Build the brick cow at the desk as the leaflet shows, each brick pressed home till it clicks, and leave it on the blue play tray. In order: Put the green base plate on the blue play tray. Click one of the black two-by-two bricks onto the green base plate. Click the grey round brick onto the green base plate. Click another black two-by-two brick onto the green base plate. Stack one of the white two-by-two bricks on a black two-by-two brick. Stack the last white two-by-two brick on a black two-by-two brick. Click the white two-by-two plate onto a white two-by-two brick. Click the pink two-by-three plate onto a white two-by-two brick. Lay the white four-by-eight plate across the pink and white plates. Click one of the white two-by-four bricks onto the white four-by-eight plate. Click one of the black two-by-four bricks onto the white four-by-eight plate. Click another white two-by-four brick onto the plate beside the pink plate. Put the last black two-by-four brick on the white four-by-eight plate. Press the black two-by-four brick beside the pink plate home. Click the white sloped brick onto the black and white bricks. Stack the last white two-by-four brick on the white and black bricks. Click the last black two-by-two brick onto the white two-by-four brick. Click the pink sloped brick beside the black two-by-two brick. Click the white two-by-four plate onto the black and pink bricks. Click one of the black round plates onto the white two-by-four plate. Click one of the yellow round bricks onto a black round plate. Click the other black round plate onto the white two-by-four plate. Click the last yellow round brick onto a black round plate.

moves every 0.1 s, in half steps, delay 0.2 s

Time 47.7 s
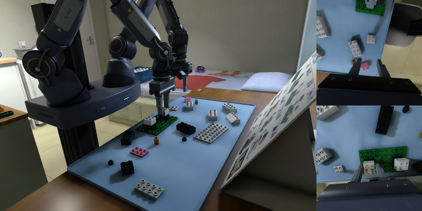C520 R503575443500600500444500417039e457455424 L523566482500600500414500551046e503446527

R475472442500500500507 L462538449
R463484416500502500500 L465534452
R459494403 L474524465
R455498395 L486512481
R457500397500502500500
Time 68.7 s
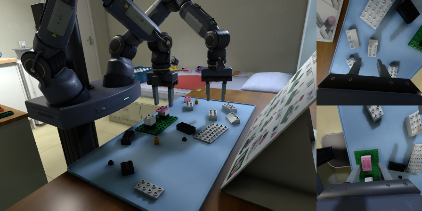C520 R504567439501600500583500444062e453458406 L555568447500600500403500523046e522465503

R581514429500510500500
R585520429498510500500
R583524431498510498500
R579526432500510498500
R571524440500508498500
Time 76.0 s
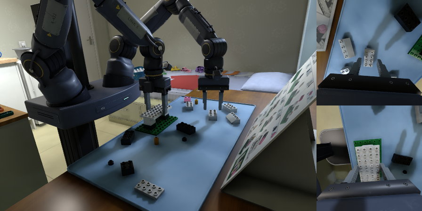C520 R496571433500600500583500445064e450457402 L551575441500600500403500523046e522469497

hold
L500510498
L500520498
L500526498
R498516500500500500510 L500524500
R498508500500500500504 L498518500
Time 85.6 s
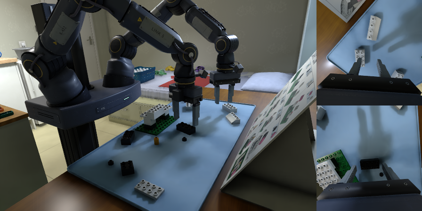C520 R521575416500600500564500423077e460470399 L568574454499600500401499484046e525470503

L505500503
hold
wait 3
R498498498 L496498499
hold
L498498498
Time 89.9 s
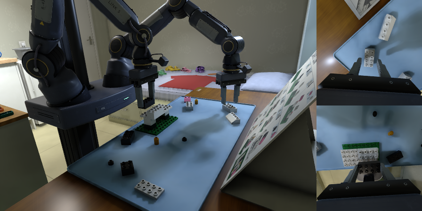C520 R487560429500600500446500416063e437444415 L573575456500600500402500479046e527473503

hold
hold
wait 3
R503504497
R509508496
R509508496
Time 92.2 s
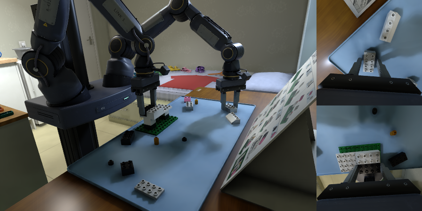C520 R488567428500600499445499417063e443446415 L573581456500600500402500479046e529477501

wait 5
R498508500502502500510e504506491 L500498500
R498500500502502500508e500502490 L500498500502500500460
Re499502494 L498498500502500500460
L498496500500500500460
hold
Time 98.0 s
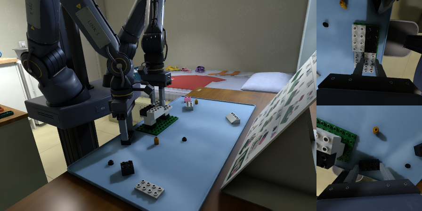C520 R471578406500600500489500401063e436450398 L497567442501600500417500556031e504451494

hold
L498508502500500500510
R498498500500500500460 L498500500500500500508
R498498500500500500460 L498498500
R498498500500500498460
L498498502
R498498502500500500460
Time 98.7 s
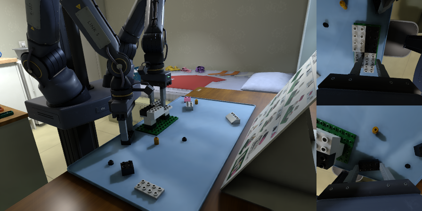C520 R471578405500600500489500401063e436450398 L497567441500600500417500556041e504451495

R498500502500500500490
R498500502500500500490 L500496502
R498500500500500500490 L500482500
L500468500500498500500
L506464499500494500500
L512472499500488500539
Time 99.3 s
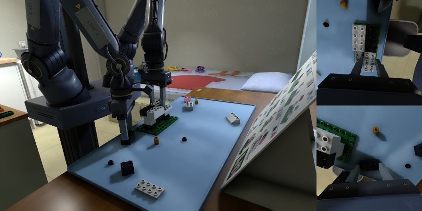C520 R471578406500600500489500401057e436450398 L497566442500600500417500556039e504451496

L518482498500482500500
L524494497500478500500
L526500496500476500500
L526500498500476500500
L526498498500476500500
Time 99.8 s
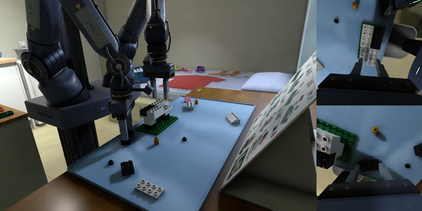C520 R471578405500600500489500401057e436450398 L500560441500600500412500547039e503449499

L524498497500476500500
L524500497500476500500
L524500497500476500500
L524500497500478498500
R500496502 L524498497500478498500
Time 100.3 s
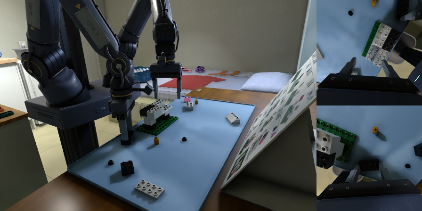C520 R471578405500600500489500401057e436450398 L508560440500600500403500525078e504450499

R501484504 L524498497498478500500
R503466505500502500500 L526500496498476500500
R511444512500506500500 L532504497500470500500
R518426519500508500500 L542508495500460500500
R526414527498510500500 L554514493500450500500
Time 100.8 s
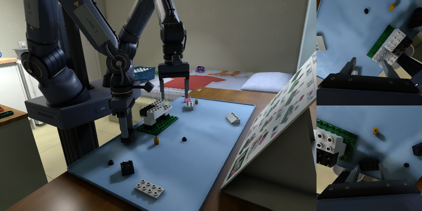C520 R471575406500600500488500401057e433448399 L515560439500600500400500504078e505451498

R534414536500514500500 L565518490500440498500
R549436547500520500500 L572520491500436498500
R562460558500524500500 L574520490500434500500
R570484567500528500500 L574520490500434500500
R572494570500530500500 L571520489500434500500
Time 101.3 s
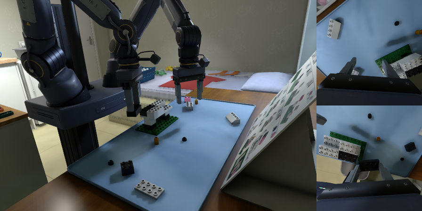C520 R478557412500600500479500402057e424442405 L528563437500600500407500464078e508455493

R575500572500530500500 L571520489500434498500
R573502572500530500500e569524536 L571520489500434498500
R562514560500524498500 L571520489500436498500
R549526549502520498500 L571520489500434500500
R529534529502512498500 L567518490500438500500
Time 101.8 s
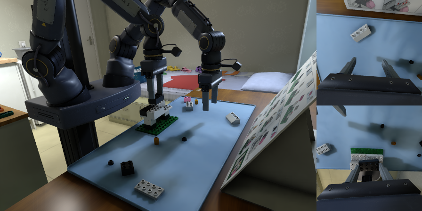C520 R498554431499600499453499412057e440445415 L549570434500600500448500415078e513464485

R508534510 L558516492500446498500
R498522500 L545512492500456498500
R498508498500500500500 L532508495500470498500
L514502499500486500500
L504500499
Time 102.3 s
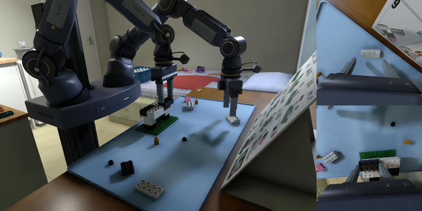C520 R506561438500600500444500417057e450450419 L565574431500600501497501400078e518475479

hold
hold
hold
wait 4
R492504500
R487508499
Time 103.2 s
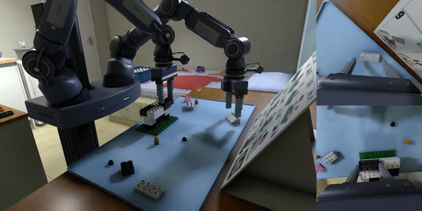C520 R506561438500600500444500417057e450450419 L567575431500600501504501400078e518477478

R489508496
R497504497 L498500500
R498502500 L500510500
R495500503 L500522498
R497500505 L500528498
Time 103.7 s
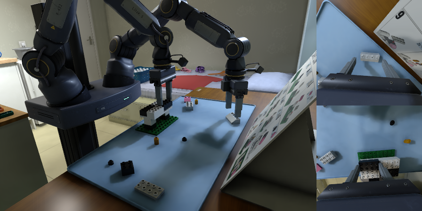C520 R504563437500600500444500417057e450450419 L567575430500600501504501400078e518477478

L500526498
R500500500 L498518500
R497500497 L498510500
R498502498
hold
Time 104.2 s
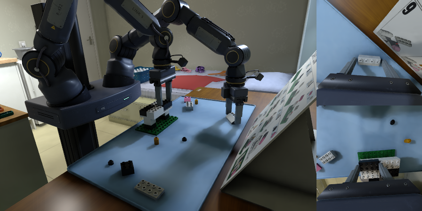C520 R504563438500600500444500417057e450450419 L568581430500600501503501400078e520481476

R498504500
R498506500
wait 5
R498502500500498500510
R498500500500498500507
hold
hold
hold
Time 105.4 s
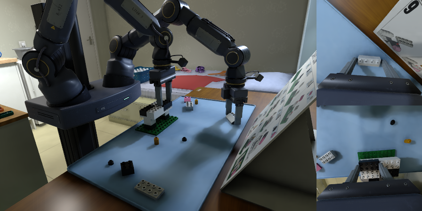C520 R504563437500600500445500417057e450450419 L568582430500600501504501400078e520482476

hold
R498498500
R498496500
R498490500
R498486500
hold
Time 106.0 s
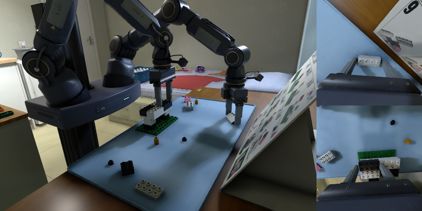C520 R504563437500600500445500416064e450450419 L568582430500600501504501400078e520482476

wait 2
R498498500500500500460
R498498500500500500460
R498498500500500500460
hold
R498500500500500500460
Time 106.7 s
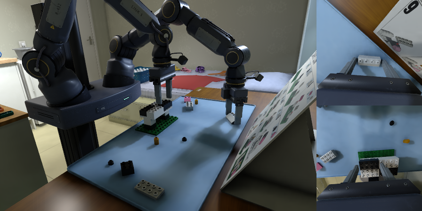C520 R504561437500600500445500416060e449450419 L568582430500600501504501400078e520482476

hold
hold
hold
hold
hold
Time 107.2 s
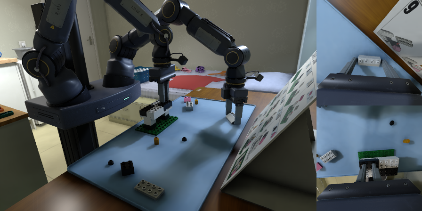C520 R504561437500600500445500416013e449450419 L568582430500600501504501400078e520482476

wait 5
R498500500
R498504500
R498508500
R498514500
R498520500
R498524500
hold
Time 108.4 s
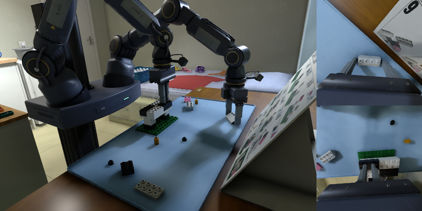C520 R504562437500600500445500416013e450450419 L568582430500600501504501400078e520481476

hold
hold
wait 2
R498510500
R498502500 L500498502498500498460
R498500500 L500498502498500498460
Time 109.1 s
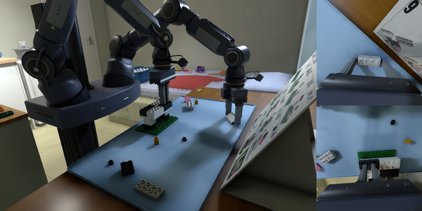C520 R504563437500600500445500416013e450451419 L567582430500600501504501400078e520482476

L498496500500500500460
hold
hold
L498500502500500500460
R498498498 L498496502500502500490
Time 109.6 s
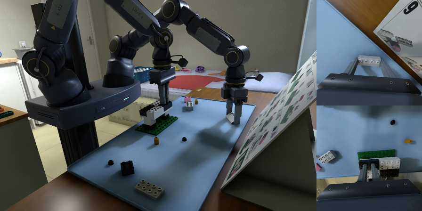C520 R504563437500600500445500416013e450451419 L568582430500600500504500400065e520481476

R494488491500504500500 L497482503500504500490
R489480478500508500533 L492468502500506500490
R480482453500514498500 L484462501500512500500
R470490429500520500500 L476466503500520500500
R465496411500526500500 L466470505500530500500
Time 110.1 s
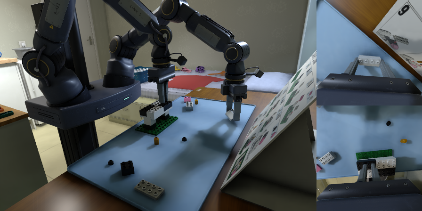C520 R503561434500600500442500419013e448449418 L567578430500600500500500400063e519479477

R461498404500528500500 L457474509500540500500
R459502403500530500500 L445474512500552500500
R459508403500530500500 L435472514500562500500
R461518406498528500500 L432474515500564500500e487460534
R461526404498526500500 L430476515500566500500
